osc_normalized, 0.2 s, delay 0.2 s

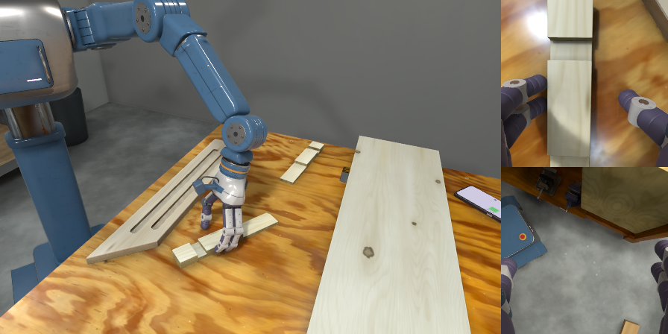R 514 -398 211, 24 33 -92, 88 -47 6, 126, tips 0 -75 146, 12 74 147, -12 74 147. L 674 267 19, 4 -34 -94, -100 3 -5, 67, tips 0 42 146, 12 -43 147, -12 -43 147. Camera 1152 16 532, -69 49 -53, 56 83 4

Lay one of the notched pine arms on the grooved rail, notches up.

[0.000, 0.000, 0.000, 0.000, 0.000, 0.000, -1.00, 0.000, 0.000, 0.000, 0.000, 0.000, 0.000, 0.000, 0.000, 0.000, 0.000, 0.000, 0.000, 0.000, 0.000, 0.000, 0.02, 0.000, -0.044, -0.002, 0.000, 0.033, -0.001, 0.000, 0.030, -0.001]
